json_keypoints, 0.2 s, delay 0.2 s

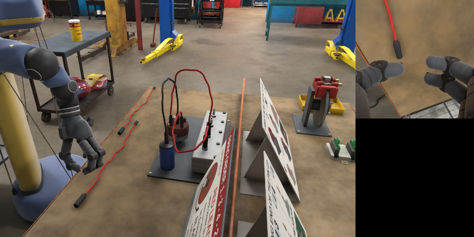R 185 -1032 118, 2 -35 -94, 63 -72 28, 32, tips 0 -28 158, 15 26 160, -15 27 160. Base. Camera 172 -1796 686, 35 80 -48, 91 -41 -1
{"arm": {"points": [183.3, -990.4, 230.8, 169.0, -1013.5, 111.1, 201.8, -1051.0, 125.7], "thumb": [0.0, -27.9, 158.3], "index": [15.2, 26.3, 159.8], "middle": [-15.2, 26.7, 160.0]}, "base": [0.0, 0.0, 0.000]}

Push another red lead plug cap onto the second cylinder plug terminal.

{"arm": {"points": [174.0, -1011.6, 197.1, 129.8, -1029.6, 84.0, 170.0, -1062.4, 85.4], "index": [15.2, 26.4, 159.7], "middle": [-15.2, 26.7, 159.9]}, "base": [-0.1, -0.1, 0.000]}
